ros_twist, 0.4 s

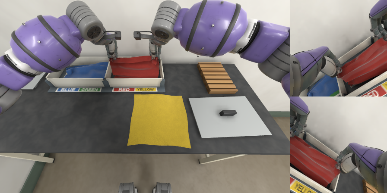R 624 -37 154, 6 0 -100, 100 5 6, 0, tips 15 45 121, 22 57 125, 3 55 124, -12 52 122. L 624 144 154, 6 0 -100, -100 3 -6, 0, tips 15 -42 123, 19 -56 125, 4 -52 124, -12 -50 122. Base. Head 0 54. Camera 169 0 470, 58 0 -81, 0 -100 0

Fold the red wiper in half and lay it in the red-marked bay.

right_twist: {linear: {x: 0.062, y: -0.001, z: -0.065}, angular: {x: 0.00, y: -0.02, z: 0.00}}
right_gripper: {position: 0.000}
right_thumb: {thumb_x: 0.000, thumb_y: 0.000, thumb_z: 0.000}
right_index: {index_x: 0.000, index_y: 0.000, index_z: 0.000}
right_middle: {middle_x: 0.000, middle_y: 0.000, middle_z: 0.000}
right_ring: {ring_x: 0.000, ring_y: 0.000, ring_z: 0.000}
left_twist: {linear: {x: 0.059, y: 0.000, z: -0.066}, angular: {x: 0.00, y: -0.02, z: 0.00}}
left_gripper: {position: 0.000}
left_thumb: {thumb_x: 0.000, thumb_y: 0.000, thumb_z: 0.000}
left_index: {index_x: 0.000, index_y: 0.000, index_z: 0.000}
left_middle: {middle_x: 0.000, middle_y: 0.000, middle_z: 0.000}
left_ring: {ring_x: 0.000, ring_y: 0.000, ring_z: 0.000}
cmd_vel: {linear: {x: 0.000, y: 0.000}, angular: {z: 0.000}}
head: {pan: 0.00, tilt: 0.00}
